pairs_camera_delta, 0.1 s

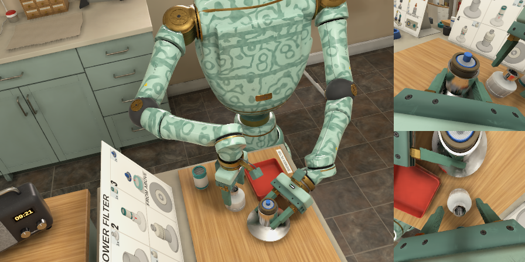R 109 174 1097, 13 74 66, -50 63 -60, 75. L 192 237 1038, -73 68 -6, -53 -51 67, 54. Base. Camera 947, -14 -73 -67

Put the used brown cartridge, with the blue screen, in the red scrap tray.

R: position x=+1 y=-23 z=-29 grip=-5 | L: position x=+0 y=+0 z=+0 rotation rx=-0.3 ry=-0.1 rz=+0.1 grip=-10 | base forward=+0 left=+0 turn_left=+0.0
